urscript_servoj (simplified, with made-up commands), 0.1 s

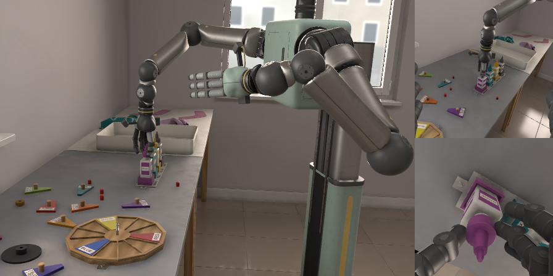R joints 101 41 -130 94 -58 6 -150, 542 -299 138, 0 -1 -100, 35 -93 1, 26, tips 0 -26 145, 23 29 146, 0 18 150, -23 29 147. L joints -16 47 47 136 -69 38 158, 379 225 463, 33 -93 -16, -94 -34 4, 126, tips 0 76 145, 23 -74 147, 0 -74 147, -23 -74 147. Torso joints 845. Base. Camera 630 1355 585, -19 -95 -23, -98 19 4
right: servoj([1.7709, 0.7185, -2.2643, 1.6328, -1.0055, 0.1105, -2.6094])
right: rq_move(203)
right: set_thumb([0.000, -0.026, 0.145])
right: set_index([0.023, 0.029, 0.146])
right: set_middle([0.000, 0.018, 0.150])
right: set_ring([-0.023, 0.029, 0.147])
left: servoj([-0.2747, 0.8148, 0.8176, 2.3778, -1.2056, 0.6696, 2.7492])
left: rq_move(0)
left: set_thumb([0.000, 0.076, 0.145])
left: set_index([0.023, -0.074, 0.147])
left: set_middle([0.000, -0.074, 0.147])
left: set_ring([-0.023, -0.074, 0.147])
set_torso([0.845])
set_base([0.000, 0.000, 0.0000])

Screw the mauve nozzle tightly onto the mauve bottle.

right: servoj([1.7560, 0.7287, -2.2448, 1.6271, -1.0137, 0.1098, -2.5177])
right: rq_move(233)
right: set_thumb([0.000, -0.013, 0.141])
right: set_index([0.023, 0.028, 0.146])
right: set_middle([0.000, 0.002, 0.146])
left: servoj([-0.2740, 0.8151, 0.8172, 2.3782, -1.2053, 0.6691, 2.7501])
set_base([0.000, 0.000, -0.0002])
